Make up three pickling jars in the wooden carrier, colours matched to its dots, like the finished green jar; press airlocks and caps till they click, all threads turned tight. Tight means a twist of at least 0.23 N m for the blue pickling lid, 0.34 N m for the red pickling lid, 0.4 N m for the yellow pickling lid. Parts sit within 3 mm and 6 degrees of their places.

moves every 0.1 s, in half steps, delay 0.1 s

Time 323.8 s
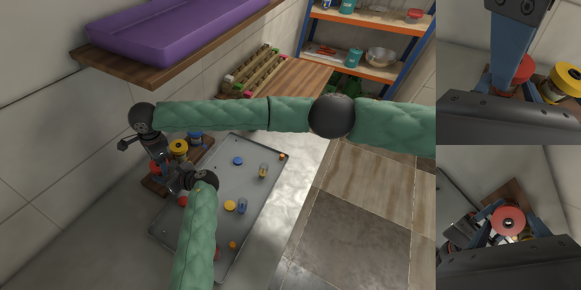C547 R450661376500600500431500572076e577596365 L448670377422537550553500585056e498614227

R503494499500394500500
R503496497500394500500
R501496496500400500500e477490471
R503496499500436500500
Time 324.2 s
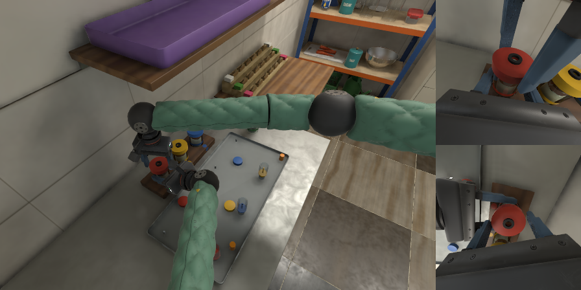C547 R450661376500600500400500502076e577595366 L448670377422537550553500585056e498614227

R503494499500476500500
hold
R503498497500500500486
hold
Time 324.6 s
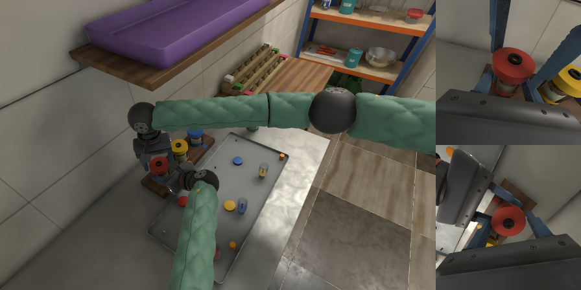C547 R450661376500600500404500473076e577593366 L448670377422537550553500585056e498614227

hold
R501496498
R503496499500508500500
R503496499499546502500
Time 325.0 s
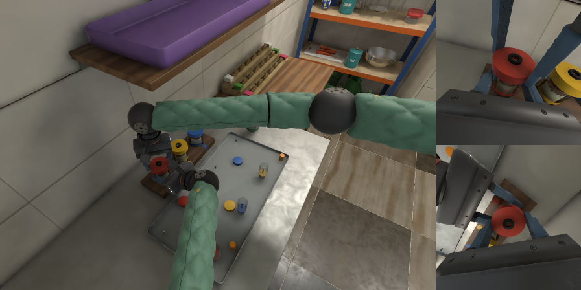C547 R450661376500600500404500473066e577593366 L448670377422537550553500585056e498614227

R503496499500586500495
R503496499500606500500
R503496499502608501500e474504468
R503496497502606501500
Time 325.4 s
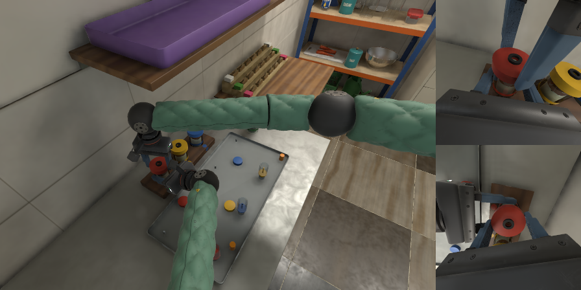C547 R450662376500600500403500525066e577595365 L448670377422537550554500584056e498614227

R503496497500606500500
R503496497500608500500
R503496497500606500500e470502467
R503496497501610498500
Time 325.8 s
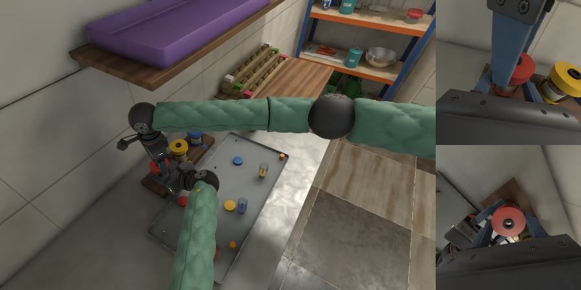C547 R450662376500600500449500586066e578597365 L448670377422537550554500584056e498614227

R503496497501610498500
R503496497500608500500
R503496497500608500500e473502465
R503496497500610500500
